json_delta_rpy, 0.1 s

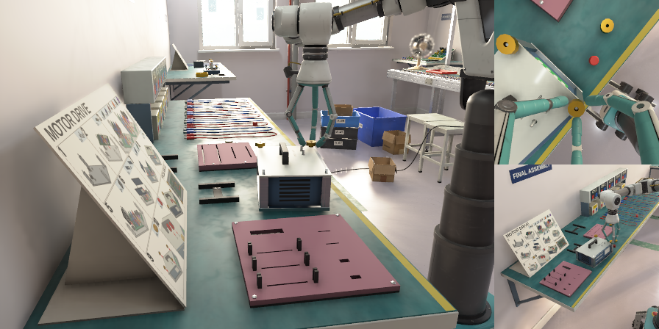R 446 -107 98, 0 0 -100, -100 4 0, 30, tips 0 -21 199, 19 11 199, -18 11 198. Base. Camera 876 765 361, -27 -91 -32, -96 29 -1

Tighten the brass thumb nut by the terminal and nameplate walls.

{"arm": {"position": {"x": 0.3, "y": -0.4, "z": 0.0}, "rotation": {"roll": -0.1, "pitch": 0.0, "yaw": 12.7}, "grip": 0.19, "index": {"index_x": 1.0, "index_y": 0.5, "index_z": 1.0}}}
